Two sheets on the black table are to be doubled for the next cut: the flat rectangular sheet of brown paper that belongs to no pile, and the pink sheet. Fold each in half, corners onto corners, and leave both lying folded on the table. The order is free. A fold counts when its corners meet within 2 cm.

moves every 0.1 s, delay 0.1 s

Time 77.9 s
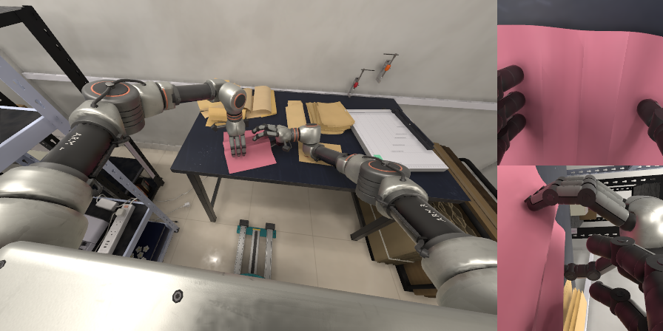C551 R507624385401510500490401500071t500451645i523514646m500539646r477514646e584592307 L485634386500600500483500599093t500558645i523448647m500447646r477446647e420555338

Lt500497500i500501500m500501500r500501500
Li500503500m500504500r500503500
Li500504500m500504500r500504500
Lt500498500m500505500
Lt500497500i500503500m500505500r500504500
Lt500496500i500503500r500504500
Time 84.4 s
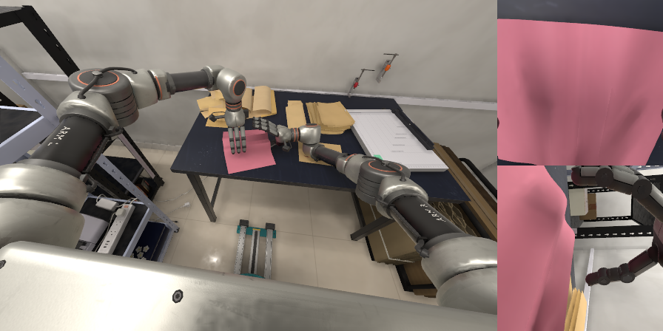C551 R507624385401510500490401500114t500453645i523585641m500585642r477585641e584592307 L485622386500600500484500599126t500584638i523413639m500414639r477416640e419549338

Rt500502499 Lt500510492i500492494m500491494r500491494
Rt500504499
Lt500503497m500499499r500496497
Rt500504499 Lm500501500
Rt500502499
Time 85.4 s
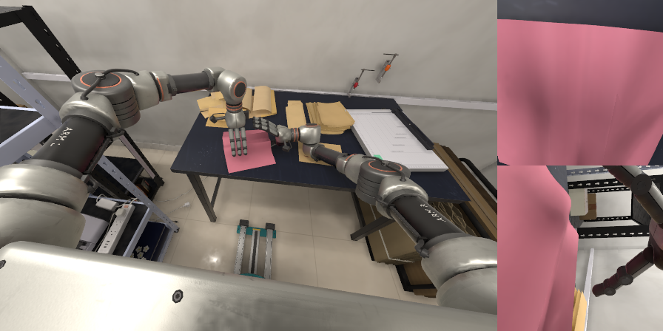C551 R507624386401510500490401500108t500461641i523586641m500586641r477586641e584592308 L485625386500600499484501599126t500602625i523397628m500398629r477398629e420551338

Rt500499501 L504527500
L502523500
Rt500498501 L500518500
L500513500
Rt500500499 L500508500
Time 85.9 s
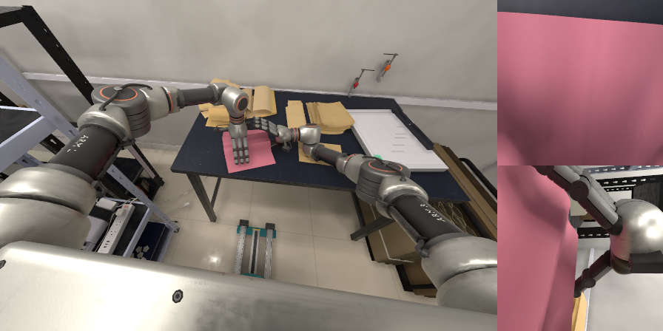C551 R507624385401510500490401500109t500460641i523586641m500586641r477586641e584592307 L487638386500600499483501599126t500602625i523397628m500398629r477398629e423558338

Rt500501499 L500504500
hold
hold
Rt500499501
hold
L500502500
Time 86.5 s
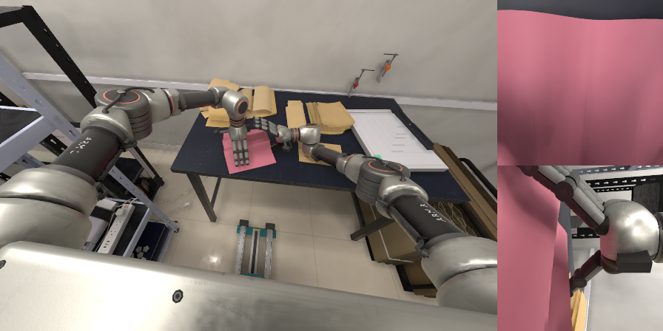C551 R507624385401510500490401500109t500459641i523586641m500586641r477586641e584592307 L487640386500600499483501599126t500602625i523397628m500398629r477398629e423560338

Rt500501500
L500502500
L500502500
L500503500
Rt500499500 Lt500501500
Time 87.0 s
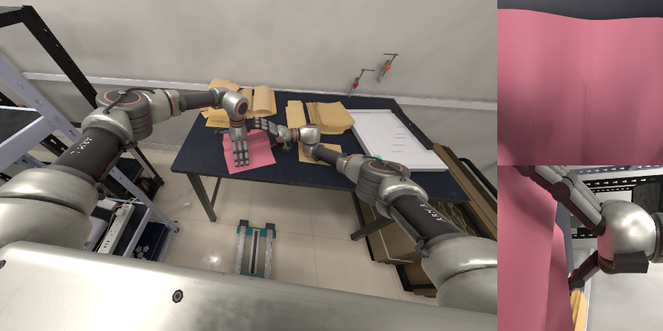C551 R507624385401510500490401500109t500460641i523586641m500586641r477586641e584592307 L487641386500600499483501599126t500602625i523397628m500398629r477397628e423560338

Lt500501499
hold
Rt500502500 Lt500499500
Rt500502499
L500502499
Rt500501500 L500503500
L500505500500501500500
Rt500500501 L500506500i500501500
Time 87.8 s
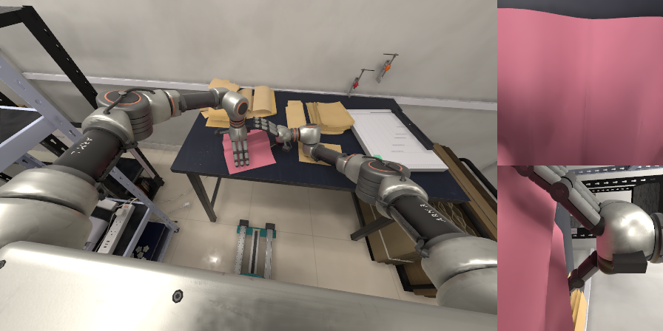C551 R507624386401510500490401500109t500460641i523586641m500586641r477586641e584592308 L487642386500600499484501599126t500602625i523397628m500397628r477397628e424560338

L500507500r500501501
Rt500501500
Rt500502499
Rt500501499 Li500501501r500502501
hold
Li500502501
Rt500499501
Rt500500501 Lt500496505i500506504m500506504r500506504
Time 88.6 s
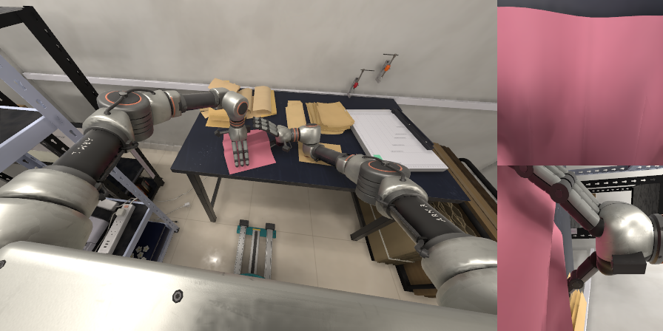C551 R507623386401510500490401500109t500459641i523586641m500586641r477586641e584592308 L487642386501600499484501599126t500602625i523398629m500398628r477398629e424561338

Rt500501500 L499506500t500490509i500511507m500512507r500511507
Rt500502499 Lt500488511i500513509m500513509r500513509
L499506501t500486511i500513508m500513508r500513508
Lt500485511i500513508m500513508r500512508
Rt500500501 L499508501t500486510r500511507
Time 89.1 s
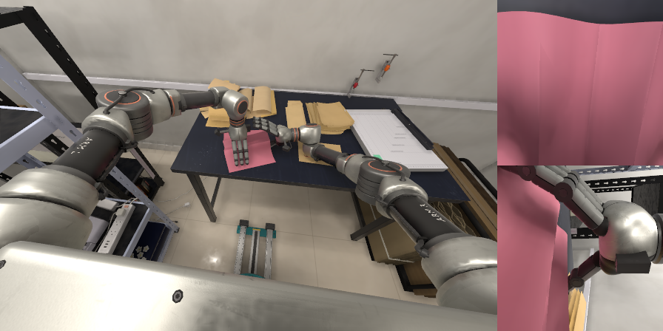C551 R507623386401511500489401500108t500460641i523586641m500586641r477586641e584592308 L487640386501600499484501599126t500598630i523406634m500406634r477406634e424560338

Rt500499501 L499508501t500487509i500511507m500511507r500510507
Rt500498501 L499508501t500493506
L499508500t500493506i500507505m500507505
Rt500501500 L499508501t500491506i500507505m500507505r500508505
Rt500502499 L499508501t500489506i500506503m500506503r500509505
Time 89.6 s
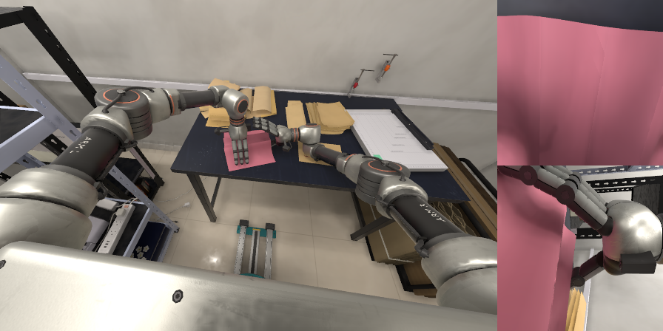C551 R507623386401511500489401499110t500459642i523586641m500586641r477586641e584592308 L487639386500600499485501599126t500594634i523411638m500411638r477410638e423559338

L499508501t500483509i500510505m500511505r500514507
Rt500500499 Lt500481510i500512506m500513506r500515507
Rt500499500 Lt500480511i500512506m500512506r500515507
Rt500498501 Lt500481509m500510505
Rt500499501 Lt500483508r500512505
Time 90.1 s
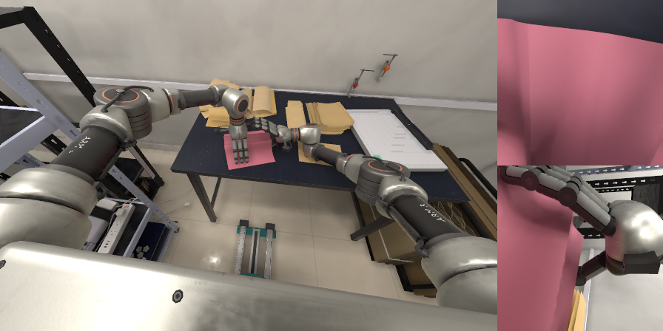C551 R507623386401511500489401499109t500460641i523586641m500586641r477586641e584592308 L487638386500600499485501599126t500586639i523417641m500417641r477417641e423559339

Rt500501500 L498512501499499500500r500510505
hold
Lt500487506
Lt500488506
Rt500499500
Rt500498501 L498511500t500484507i500507503m500507503r500510504
Rt500499501 L498509500t500483507m500508503
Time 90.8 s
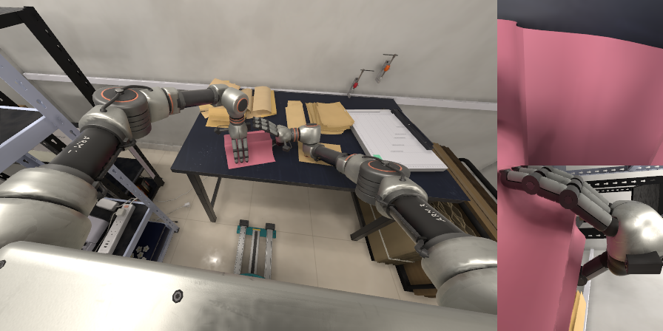C551 R507623386401511500489401499108t500460641i523586641m500586641r477586641e584592308 L487638386501600500485500599126t500583640i523420642m500420642r477419643e423559339

Rt500501500 L498508501i500507503m500508503r500510504
Li500506503m500506503r500509504
Rt500501499 L499508500t500481508i500509505m500510505r500513506
Lt500482507i500509504
Rt500499500 L499508500t500482506i500509504m500510504r500513505
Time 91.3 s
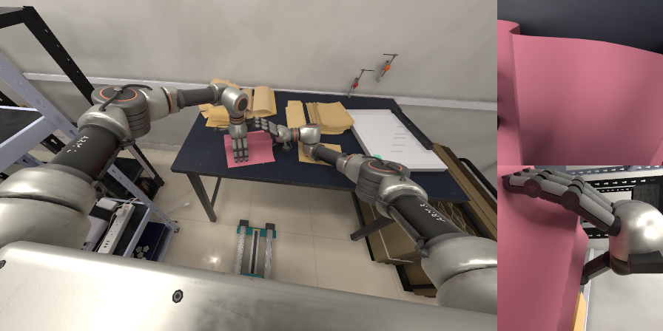C551 R507623386401511500489401500108t500461641i523586641m500586641r477586641e584592308 L487637386501600500484500599126t500576644i523425645m500426646r477425646e423558338

Rt500498501 Lt500482506i500509504m500509504r500512504
Rt500499501 Lr500511503
Rt500501500 L498510500t500483504i500508502m500508502r500511501
L498510500t500484504i500507502r500509501
Rt500501499 L499509500
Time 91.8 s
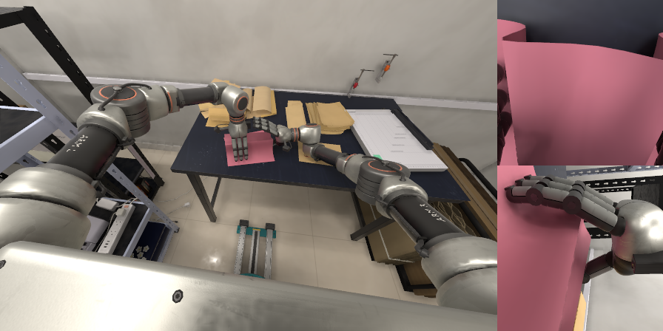C551 R507623386401511500489401499110t500459642i523586641m500586641r477586641e584592308 L487636387501600500484500599119t500568647i523432649m500432649r477434649e423558339

Lt500486502i500505501m500506501r500505501
Rt500499500 Li500505501
Rt500499501 Li500505501
Rt500499501 Lt500488501i500506500m500505500r500505500
Rt500501500 Lt500488501m500506500r500506500
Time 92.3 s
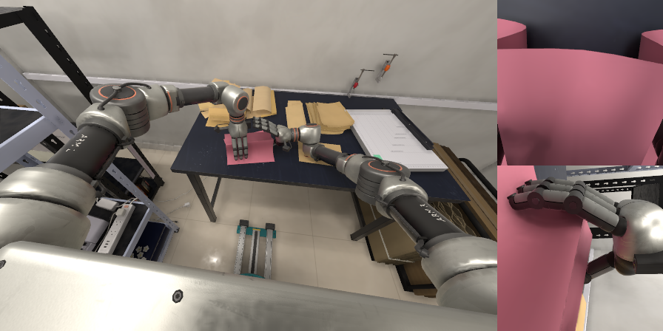C551 R507623386401510500490401500109t500460641i523586641m500586641r477586641e584592308 L487636387500600501484499599106t500560649i523436649m500437649r477439649e423557338

Lt500488500i500506500
Rt500501499 Lt500488500i500505500m500506500r500506500
Lt500489500i500506500m500506500r500507500
Rt500499500 Lt500490500i500506500m500506500
Rt500498501 Lt500493499m500504499r500505499
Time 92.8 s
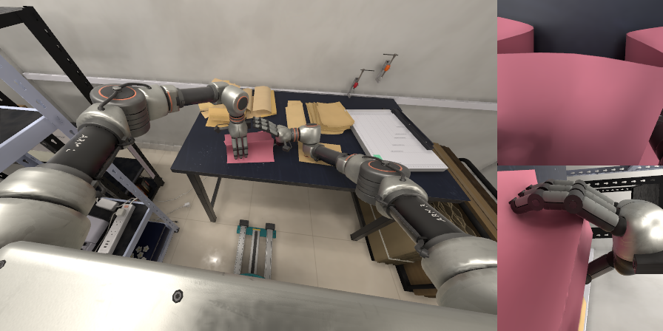C551 R507623386401510500490401500108t500460641i523586641m500586641r477586641e584592308 L487636386501600500484500599093t500554648i523442649m500443649r477444648e423557338

Rt500499501 L498509499499500500500t500498499i500501499m500502499r500503499
Rt500501500 Lt500499499i500501499
Li500502499m500501499r500503499
R500501502t500501499 Lt500501499
R502501504500499501500 L499509500t500501499
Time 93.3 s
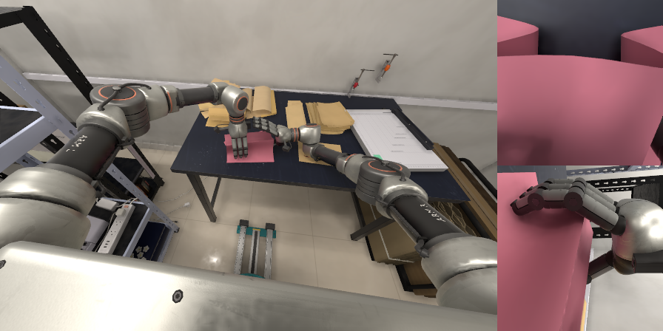C551 R507623386401510500490401500109t500460641i523586641m500586641r477586641e584592308 L487636386501600500484500599088t500552646i523445647m500446647r477447647e422558338

R503500506499498502500t500499501 Lm500502500
R504501507499498502500 L498509501
R503500506500499502500t500499501 L498510501
R501499504t500501500 Lt500501500i500502500
Rt500501499
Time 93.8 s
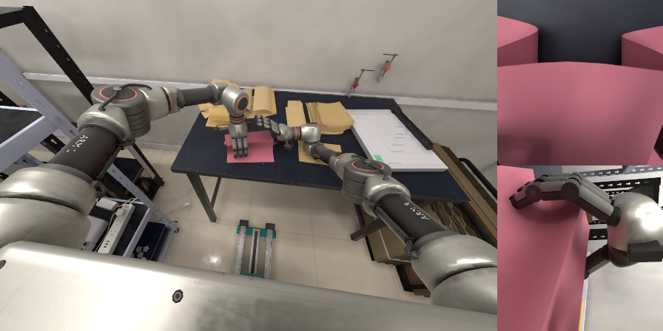C551 R509623388400507497493400500109t500460642i523586641m500586641r477586641e574593310 L487637386501600499484501599089t500553645i523445647m500446647r477449647e423558338

hold
hold
Rt500499500
Rt500495501i500502499m500501499r500502499
Rt500515499i500505497m500504498r500505497
Rt500526498
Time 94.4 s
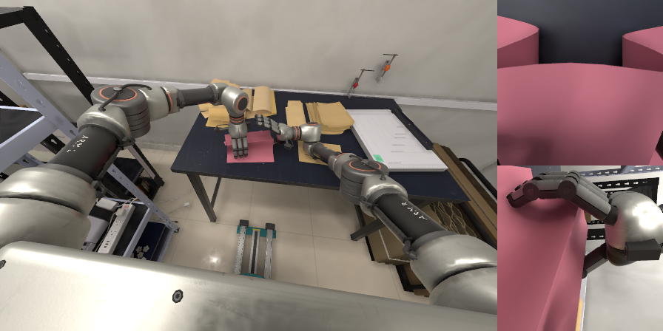C551 R509622388400507497493400500110t500459641i523587640m500587640r477587640e573593310 L487637386501600499484501599090t500554645i523446646m500446646r477449646e423558338

Rt500527496i500503498r500503498
Rt500523496
Rt500514498 L498509501500500501500
R501501502t500508499
Rt500503501
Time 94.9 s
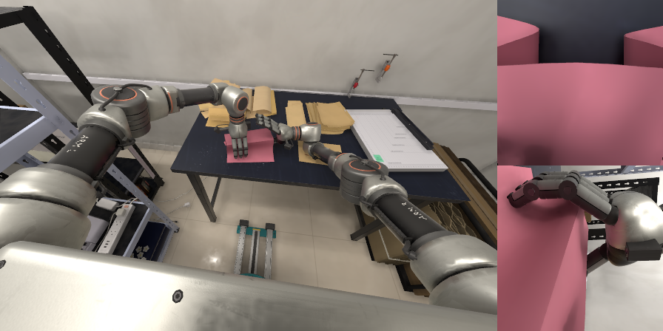C551 R509623388400507497493400500086t500487640i523591638m500591638r477591638e573593310 L487637386501600499484501599090t500554645i523446646m500446646r477449646e423558338

Rt500501502
Rt500500502
Rt500498503
Rt500497503
hold
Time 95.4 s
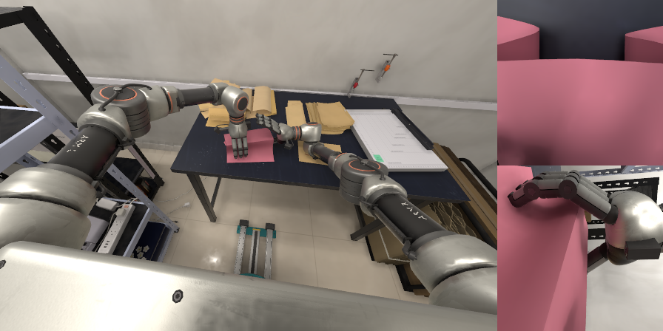C551 R509623388400507497493400500088t500484644i523591638m500591638r477591638e573593310 L487637386501600499484501599090t500554645i523446646m500446646r477449646e423558338

hold
hold
R499498501
R499495501499499500500
R500494502
R499493502
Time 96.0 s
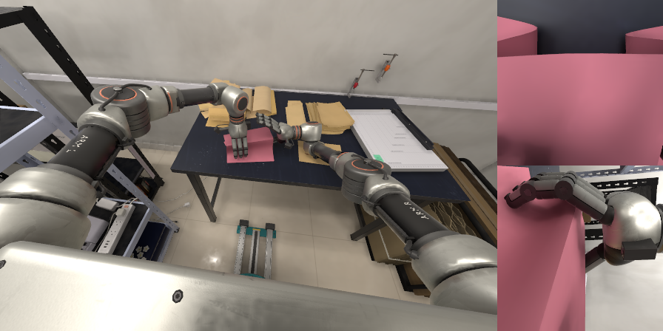C551 R509621388400507497493400500091t500482646i523591638m500591638r477591638e574592310 L487637386501600499484501599090t500554645i523446646m500446646r477449646e423558338

R499493501
R500494501t500502499
Lr500501501
hold
hold
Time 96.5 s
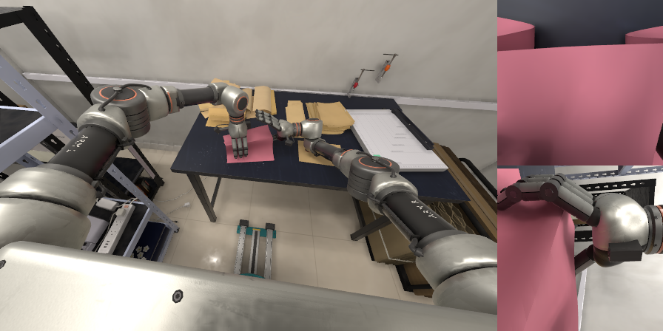C551 R509618388400507496493400500095t500478647i523591638m500591638r477591638e578590310 L487637386501600499484501599090t500554645i523446646m500446646r477449646e423558338

R500499501
R500497502 L498511501
R501496502
R501495502 L498512500
R501494502500500500500
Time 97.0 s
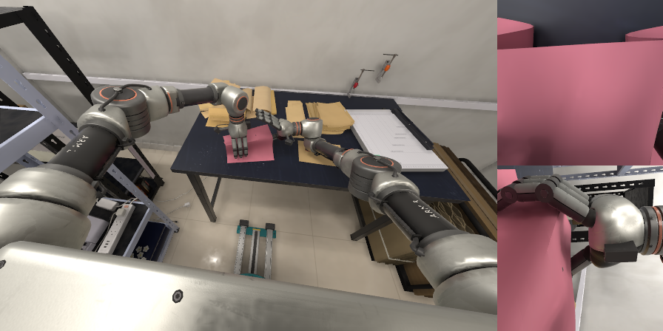C551 R509617388400507496493400500097t500476647i523591638m500591638r477591638e579590310 L487637386501600499484501599090t500554645i523446646m500447647r477449646e423558338

R501494502
R501494502
R501493502
R501493502 Li500501500
R502493502
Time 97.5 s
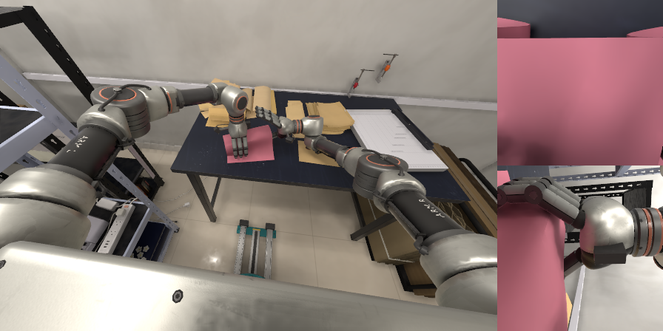C551 R508613388400507496493400500101t500472648i523591638m500591638r477591638e582588310 L487637386502600499484502599089t500554645i523447646m500447647r477450645e422558338

R501493502 Lt500499500
R501493502 Lm500501500
R501493502
R501492502 Li500501500r500501501
R502493502 Lm500502500
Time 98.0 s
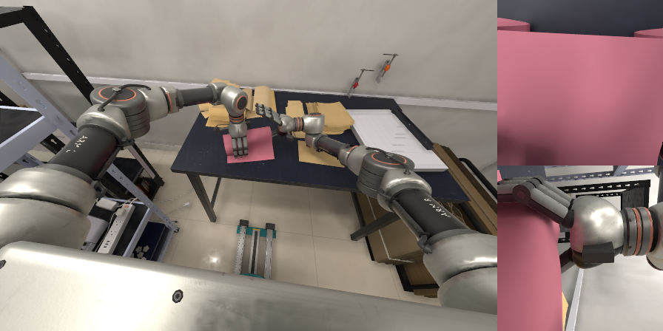C551 R508611388400507496493400500103t500470648i523591638m500591638r477591638e584587310 L488636386502600499485502599088t500553645i523447646m500447647r477450645e422558338

hold
Lt500499500i500502500r500500502
hold
R501498501
Lm500502500
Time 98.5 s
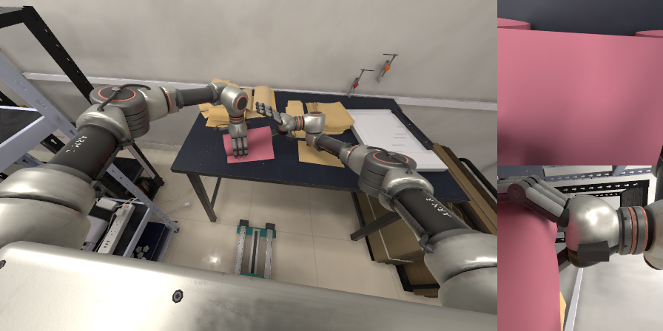C551 R509610388400507496493400500104t500469649i523591638m500591638r477591638e585586311 L488636386502600499485501599087t500552644i523447646m500448646r477451645e422558338

Lr500501502
R501501502 L497513501t500503501i500499500m500499500r500498502
R501507501 L497512501t500514501i500488500m500487500r500486502
R500513501 L497511501t500524499i500481499m500477498r500477500
R500517501 L498509501t500528496i500479497m500475496r500473498
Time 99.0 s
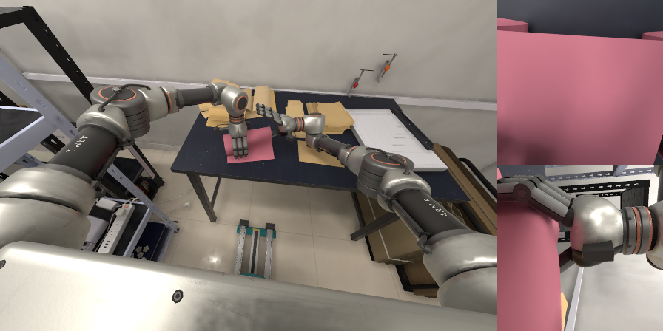C551 R509612388400507496493400500101t500472648i523591638m500591638r477591638e584587310 L487636386502600499485501599100t500559645i523441647m500441646r477447646e422558338

R501518501t500511497 L498507500t500520496i500482496m500480496r500477497
R504517501 L498505500t500514495i500485496m500491498r500481495
R511514502 L498502500t500507496i500490497r500486495
R520511502e479506500 L499501500t500503497i500495498r500491496
R523504502e490501501 L499500501t500499499i500503501m500502500r500499499
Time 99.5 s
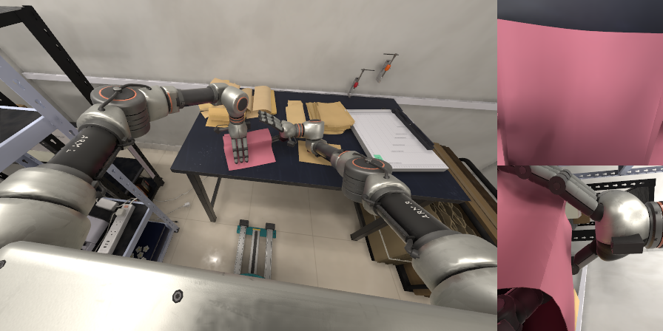C551 R514621389400507496493400500091t500482646i523591638m500590638r477591638e573592310 L487637386500600499484501599126t500584639i523414641m500418643r477413640e423558338

R522500501e507495502 Lt500498501i500505502r500505502
R522500501e516490503 L500499500t500501500i500508504m500503502r500510505
R522501501e515489504 Lt500495503i500510504m500506503r500512505
R514501501e508492503 L500498500t500486506i500513505m500510504r500514506
Re502497501 Lt500478509i500514505m500513505r500515506
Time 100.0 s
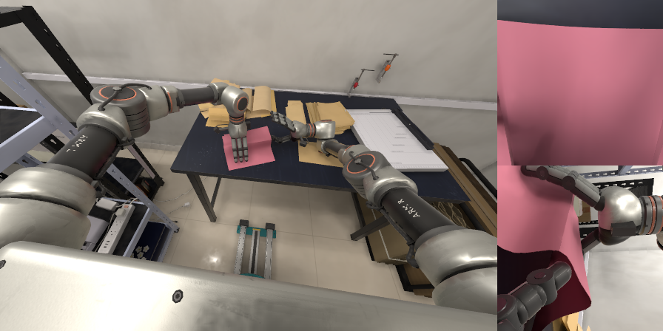C551 R525621389400507496493400500090t500483645i523591638m500590638r477591638e578588311 L487636386500600499484501599126t500581641i523425645m500424645r477424645e422557338

Lt500484506
Lt500491504
L500501500t500499502m500502501r500504501
Lt500499502i500503500m500502500r500504500
Lt500501500i500502499m500501499r500503499
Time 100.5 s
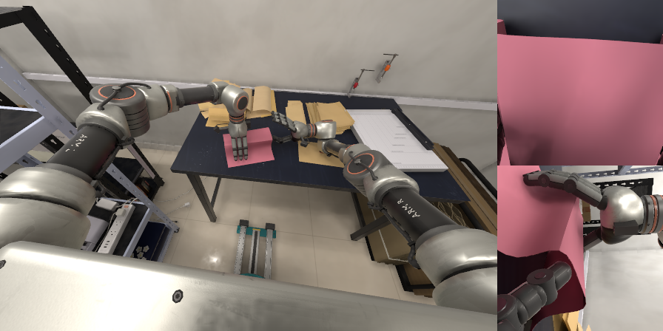C551 R525621389400507496493400500090t500483645i523591638m500590638r477591638e578588311 L487636386500600500484500599119t500570647i523434649m500433649r477433649e422557338

Lt500502500i500500499m500499499r500501499
Lt500503499i500498499
Li500498499
Lt500501499m500499499
Lt500501499
R510501499500500498500e515491501 L500500500
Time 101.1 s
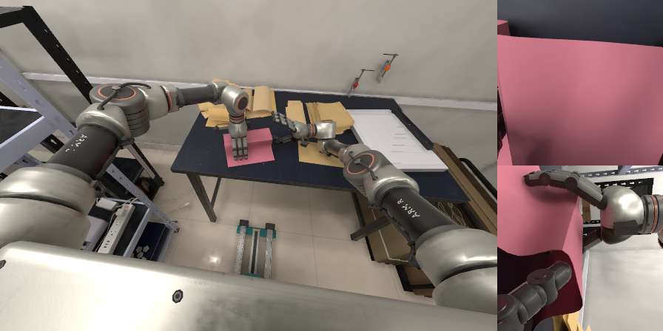C551 R525621389400507496493400500090t500483645i523591638m500590638r477591638e578588311 L487636386500600500484500599123t500574646i523434647m500433647r477433647e423557338

R523501496500500495500e535482500 L500498500t500501500
R531498493500500494500e544479497 L500495500r500501500
R530495490501500493500e544480494 L500493500
R522495491501499495500e531486492 L500490500
R514497494e515495495 L500486500
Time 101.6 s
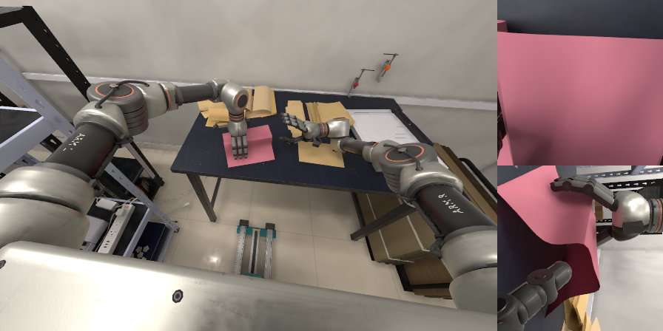C551 R537620386401516497484401500089t500483645i523591638m500590638r477591638e595580309 L487634386500600499484501599125t500575645i523434647m500433647r477434647e422556338

R507500497e507499497 L501483501
Re502500498 L504480501500499500500
L511478501
L519478503500499500500t500503498i500490498m500491498r500489498
R500500500 L522484504499499500500t500507496i500485496m500487496r500485496
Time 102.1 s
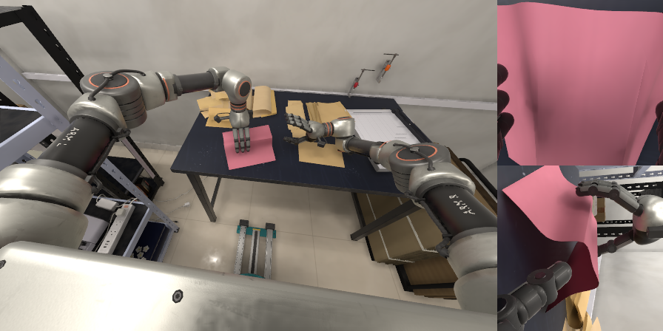C551 R540620384402517496483401499089t500483645i523591638m500590639r477591638e599578308 L492621386500600499483501599126t500575645i523432647m500431647r477432647e425550339

L520491504t500507496
L512496503r500494497
L505498501i500498499
hold
hold
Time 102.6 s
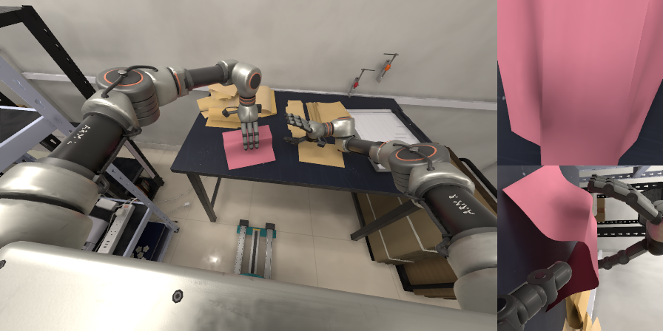C551 R540620384402517496483401500089t500483645i523591638m500590638r477591638e599578308 L497619387500600499482501598126t500581642i523420643m500420643r477420643e432549339

L500501500501499500500t500498501i500502501
L500502500503499500500t500490503i500508503m500506503r500506503
L500503500505500501500t500486504i500514504m500511504r500512504
L500504500506500501500t500490502i500512502m500511503
L500504501506500501500t500497501i500510500m500509501r500509501
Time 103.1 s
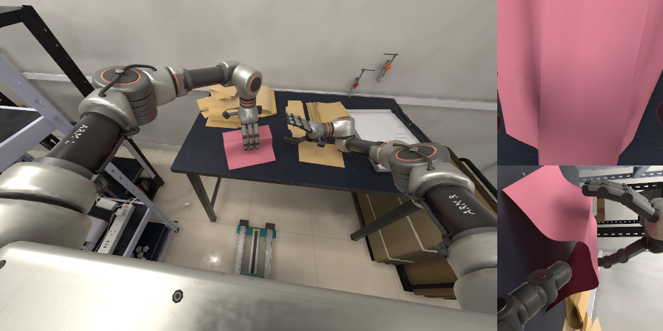C551 R540620384402517496483401500089t500483645i523591638m500590638r477591638e599578308 L497620388499600506482494598124t500571645i523432647m500429646r477429646e430548339

L500504501506500501500i500511500m500511500r500510500
L501503500505500501500t500501500i500505500m500512500r500512500
L500502500503500501500t500495500i500506500m500505500r500505500
Lt500489500i500504500m500505500r500505500
Lt500488500r500503500
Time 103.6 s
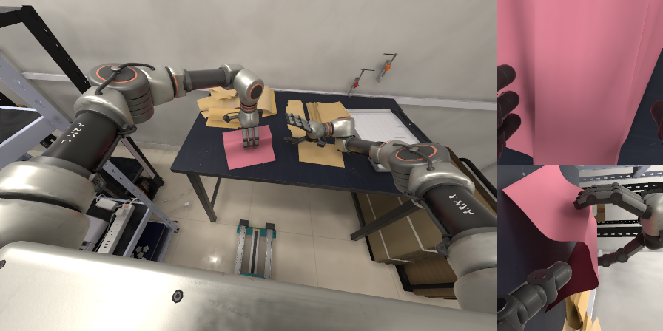C551 R540620384402517496483401500089t500483645i523591638m500590638r477591638e599578308 L497621388498599513482487597108t500567645i523442646m500441647r477441646e429547339

Lt500497500m500502500r500502500
Lt500497501i500504500m500504500r500505500
Lt500498500i500501500m500501500r500501500
Lt500498500r500501500
Lt500495500i500501500m500501500r500501500
Lt500497499i500499500m500499500r500499500
